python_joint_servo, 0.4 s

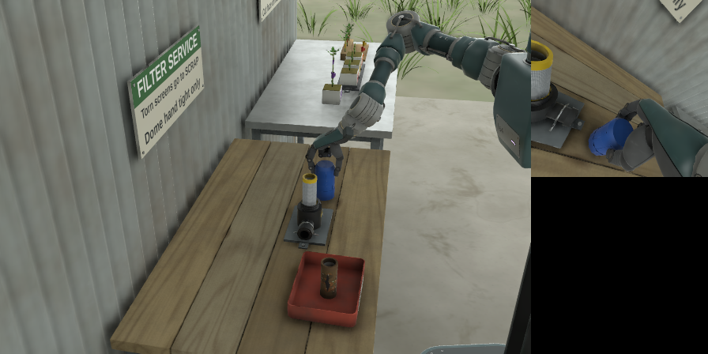R joints 100 61 -125 122 -140 69 -77, 495 -241 88, -1 0 -100, 90 -43 -1, 49, tips 15 16 124, 24 79 125, 6 80 125, -10 40 62, -21 40 56. Torso joints 722. Camera 699 1223 898, -2 -87 -49, -100 3 -2
arm.servo_j([1.745, 1.058, -2.179, 2.128, -2.441, 1.204, -1.342])
arm.gripper.move(0.049)
arm.move_thumb(0.015, 0.016, 0.124)
arm.move_index(0.024, 0.079, 0.125)
arm.move_middle(0.006, 0.080, 0.125)
arm.move_ring(-0.010, 0.040, 0.062)
arm.move_little(-0.021, 0.040, 0.056)
torso.move(0.722)

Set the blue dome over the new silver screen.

arm.servo_j([1.910, 1.111, -2.105, 2.188, -2.247, 1.301, -1.481])
arm.gripper.move(0.034)
arm.move_thumb(0.018, 0.055, 0.112)
arm.move_index(0.022, 0.058, 0.121)
arm.move_middle(0.006, 0.058, 0.119)
arm.move_ring(-0.010, 0.041, 0.058)
arm.move_little(-0.021, 0.040, 0.053)
